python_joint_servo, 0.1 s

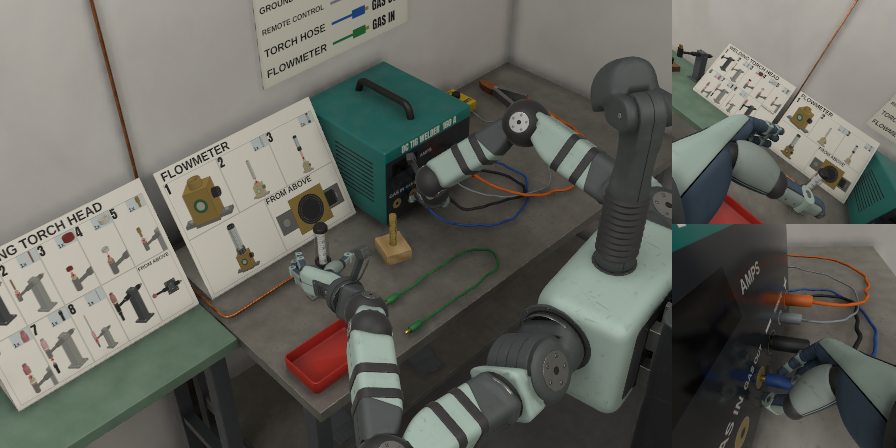R joints 112 8 32 80 64 7 110, 628 -268 55, 74 -2 -67, -31 -90 -31, 14, tips 13 21 104, 13 58 105, 5 37 62, -9 34 55. L joints 148 83 46 139 30 25 22, 490 202 296, 51 -83 -23, -83 -54 13, 81, tips 13 10 103, 18 -89 104, 3 -89 105, -11 -90 102. Torso joints 723. Base. Camera -298 1012 1322, 52 -56 -65, -76 -65 -6
right.servo_j([1.950, 0.140, 0.563, 1.401, 1.114, 0.114, 1.925])
right.gripper.move(0.014)
right.move_thumb(0.013, 0.021, 0.104)
right.move_index(0.013, 0.058, 0.105)
right.move_middle(0.005, 0.037, 0.062)
right.move_ring(-0.009, 0.034, 0.055)
left.servo_j([2.591, 1.457, 0.798, 2.421, 0.517, 0.445, 0.378])
left.gripper.move(0.081)
left.move_thumb(0.013, 0.010, 0.103)
left.move_index(0.018, -0.089, 0.104)
left.move_middle(0.003, -0.089, 0.105)
left.move_ring(-0.011, -0.090, 0.102)
torso.move(0.723)
base.move(0.000, 0.000, 0.000)

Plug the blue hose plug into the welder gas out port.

right.servo_j([1.955, 0.147, 0.562, 1.419, 1.108, 0.124, 1.926])
right.move_thumb(0.013, 0.020, 0.104)
right.move_middle(0.006, 0.037, 0.063)
right.move_ring(-0.008, 0.034, 0.056)
left.servo_j([2.591, 1.456, 0.798, 2.421, 0.517, 0.445, 0.379])
